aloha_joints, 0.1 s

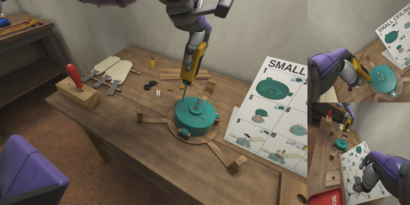R joints 101 75 -42 99 108 -89 -26, 463 -332 321, 0 0 -100, 61 79 0, 16, tips 17 25 106, 17 69 108, 6 44 74, -10 40 66. L joints 150 49 -111 117 77 -67 67, 524 144 271, -1 -1 -100, -100 7 1, 36, tips 16 -20 124, 21 -71 126, 4 -71 126, -12 -67 121. Torso joints 411. Base. Head 32 47. Camera 161 43 491, 58 36 -73, 53 -85 0
[2.617, 0.860, -1.942, 2.036, 1.340, -1.166, 1.173, 0.38, 0.016, -0.020, 0.124, 0.021, -0.071, 0.126, 0.004, -0.071, 0.126, -0.012, -0.067, 0.121, 1.763, 1.306, -0.739, 1.720, 1.884, -1.546, -0.446, 0.16, 0.017, 0.025, 0.106, 0.017, 0.069, 0.108, 0.006, 0.044, 0.074, -0.010, 0.040, 0.066, 0.411, 0.000, 0.000, 0.000, 0.564, 0.819]

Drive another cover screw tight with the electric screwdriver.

[2.617, 0.765, -1.944, 1.998, 1.305, -1.342, 1.498, 0.22, 0.018, -0.050, 0.115, 0.021, -0.053, 0.121, 0.005, -0.061, 0.123, -0.011, -0.064, 0.121, 1.763, 1.307, -0.738, 1.721, 1.885, -1.546, -0.447, 0.17, 0.017, 0.025, 0.106, 0.017, 0.069, 0.108, 0.006, 0.043, 0.074, -0.010, 0.040, 0.066, 0.411, 0.000, 0.000, 0.000, 0.563, 0.819]
